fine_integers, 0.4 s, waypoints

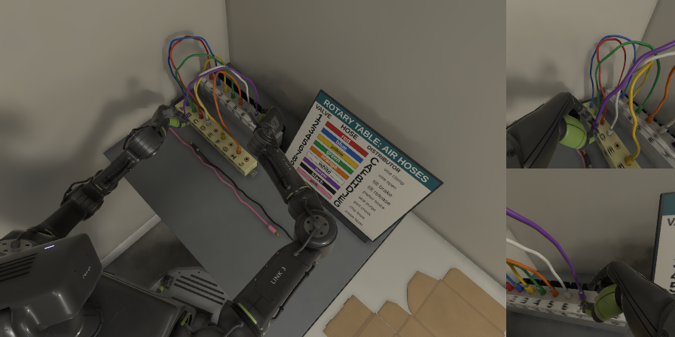R 713 -74 138, 37 57 -73, 85 -53 1, 14, tips 15 27 124, 15 67 126, 6 44 74, -10 40 66, -22 39 59. L 598 142 160, 55 -41 -73, -60 -80 0, 2, tips 15 -34 124, 16 -57 126, 6 -45 63, -10 -44 56, -22 -42 50. Base. Camera 135 -259 1034, 39 14 -91, 35 -94 1
71261,-7371,13773,-23107,-12810,-9166,1386,1500,2665,12448,1539,6693,12550,607,4409,7353,-990,4048,6563,-2153,3948,5946,59798,14209,16036,25844,-8705,10208,191,1468,-3419,12409,1576,-5721,12623,645,-4499,6269,-987,-4366,5565,-2174,-4233,5041,0,0,0

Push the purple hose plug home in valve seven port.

63602,-13382,18582,-24722,-10421,-9287,1257,1488,2756,12436,1530,6593,12544,600,4404,7362,-992,4051,6582,-2157,3996,5869,54899,6065,15289,26638,-7499,10461,0,1750,-5232,11796,1879,-3821,11844,642,-4500,6283,-996,-4373,5549,-2207,-4257,4977,-10,-12,-6
